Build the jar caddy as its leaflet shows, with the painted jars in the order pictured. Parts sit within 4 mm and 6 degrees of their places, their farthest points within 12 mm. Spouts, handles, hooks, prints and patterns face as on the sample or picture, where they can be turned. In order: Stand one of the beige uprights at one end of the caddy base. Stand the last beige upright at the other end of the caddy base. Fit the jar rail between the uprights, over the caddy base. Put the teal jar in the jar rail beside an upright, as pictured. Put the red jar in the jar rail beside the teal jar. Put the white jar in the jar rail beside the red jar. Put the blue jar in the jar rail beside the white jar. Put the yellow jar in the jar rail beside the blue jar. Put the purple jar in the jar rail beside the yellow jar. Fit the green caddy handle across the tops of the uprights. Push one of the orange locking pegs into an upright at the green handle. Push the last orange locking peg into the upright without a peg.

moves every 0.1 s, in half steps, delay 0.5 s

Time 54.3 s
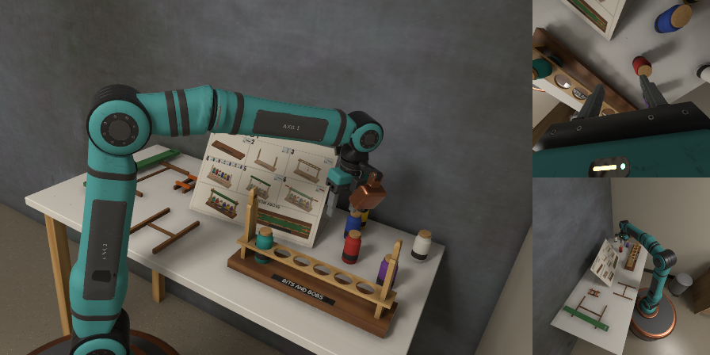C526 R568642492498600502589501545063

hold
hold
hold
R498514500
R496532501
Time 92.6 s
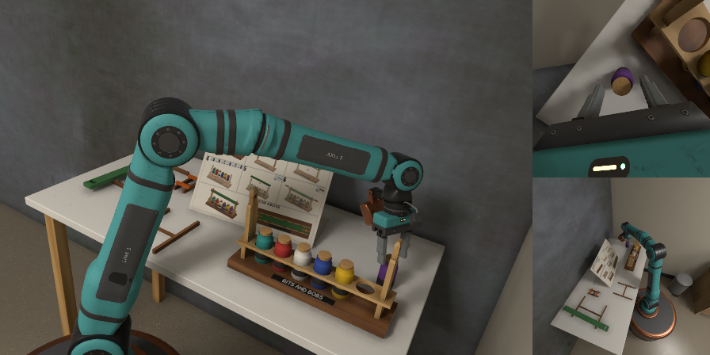C526 R595660468509598482411500455063

R498496500500500500460
R498496500500500500460
R498496500500500498460
R496498499500500498490
R496498499500500500490
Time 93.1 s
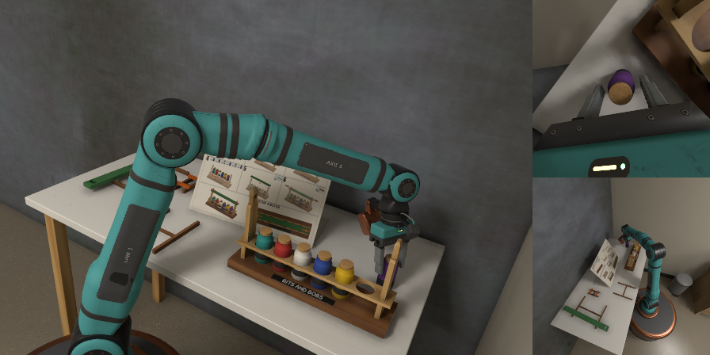C526 R595665468509598482411500455063

R498498500500500500490
hold
hold
hold
hold
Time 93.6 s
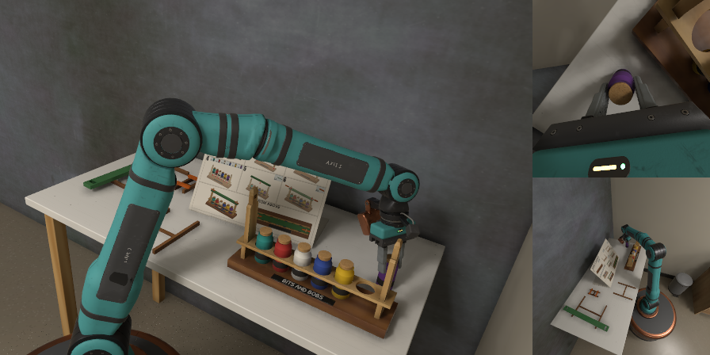C526 R595665467510598482411501455043

R496480499
R495460497
R481432483
R467414467
R450406451500498500500
R439408438500496500500
R431418426500496500500
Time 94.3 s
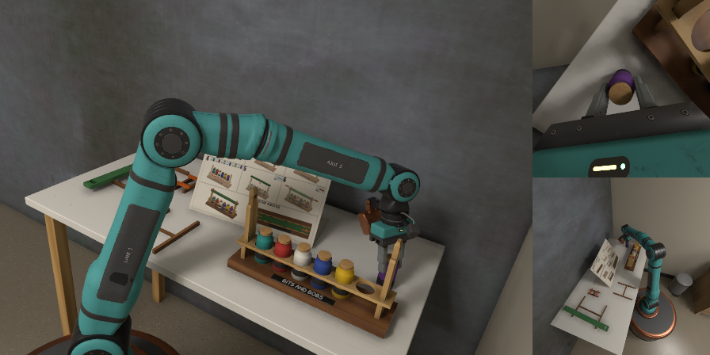C526 R595664468509598482411500455043

R427432419500496500500
R428456421498496500500
R435480427
R451502445498498501500
R468514461
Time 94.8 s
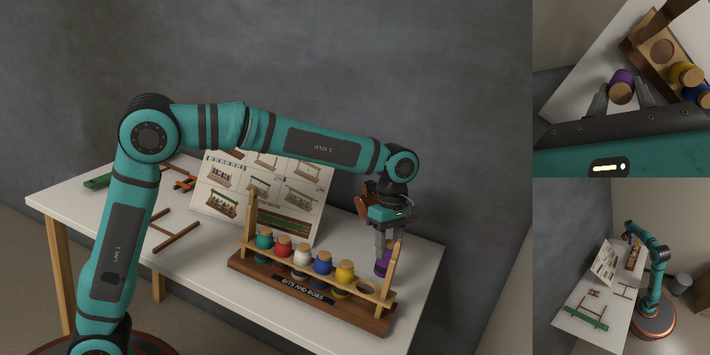C526 R587647459510598483411501454043

R482514479
hold
hold
hold
R496506499
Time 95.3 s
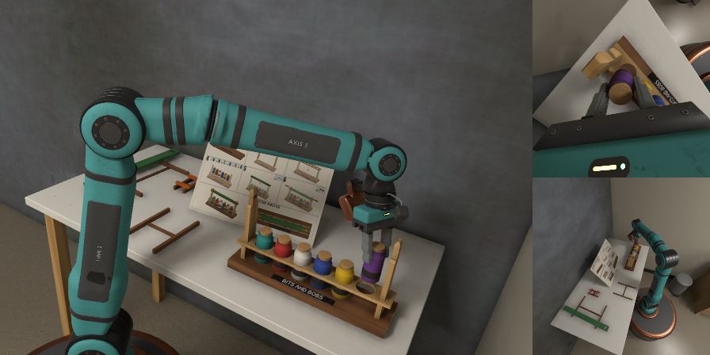C526 R575642444510598482412501452043

R496518499500498500500
R496532499
R496544499
R496554499
R498560500
R498550500
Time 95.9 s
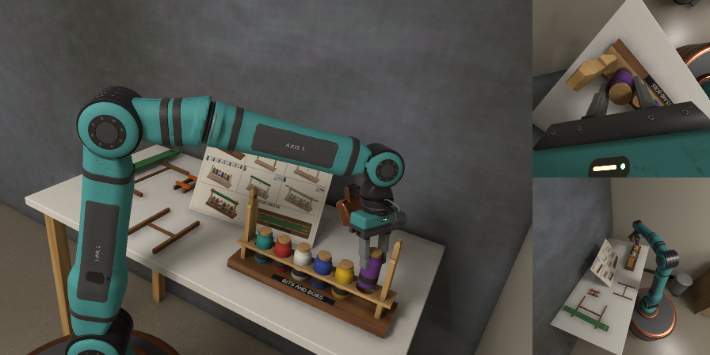C526 R574644442510598482412500452043

R498536500
R498518501
hold
R498500500
hold
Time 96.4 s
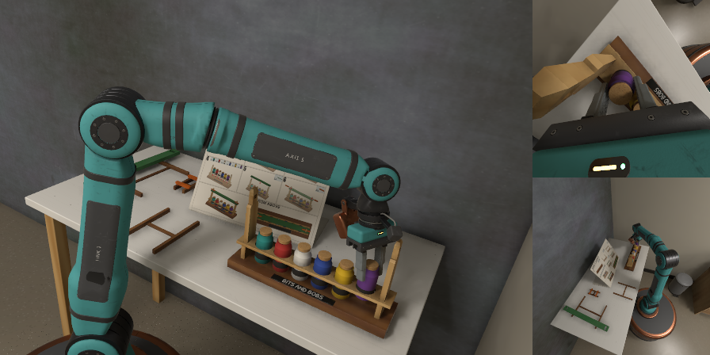C526 R573653442510598482413500451043

hold
R498498500500500500513
hold
hold
R496498499
R496486499
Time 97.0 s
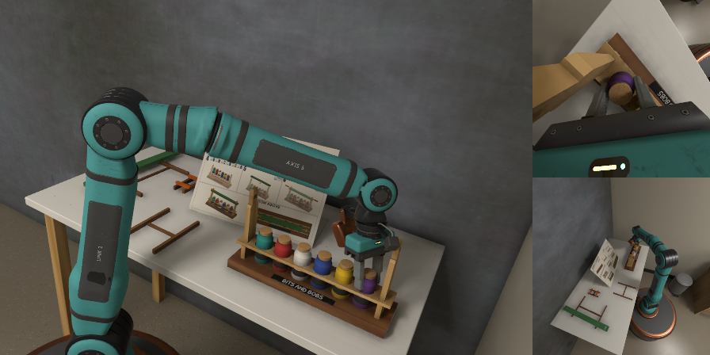C526 R573658442510598482413500451043

R496466499
R496442501
R495424505
R481422520500504498500
R458436547502510499500
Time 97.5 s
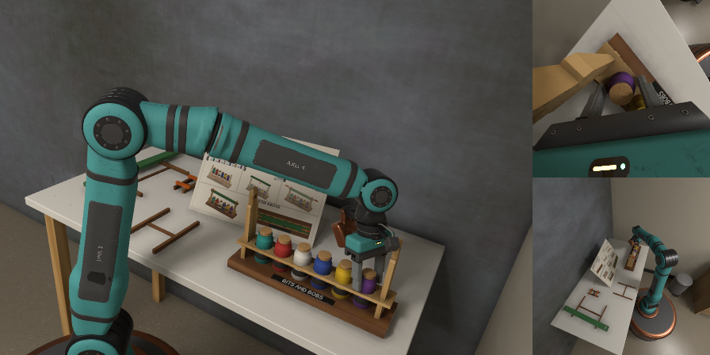C526 R573659442509598482413500451056

R433456574505514497504
R416470593505516497500
R405478603507518498500
R401482606507518498500
R398484607507520498500
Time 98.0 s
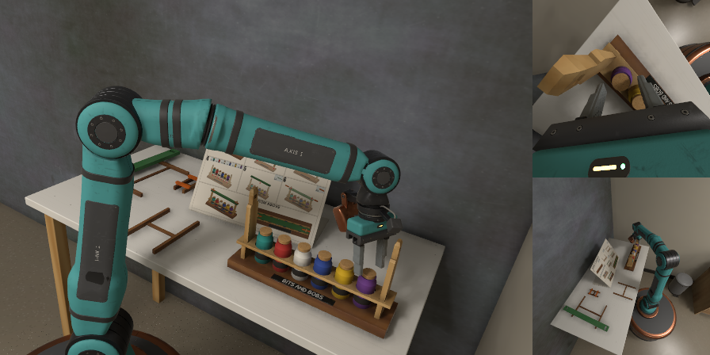C526 R571646446510598482412500453056

R396488607506520499500
R394488606508520500500
R393488604508518500500
R391490601509518498500
R389492601509518498500
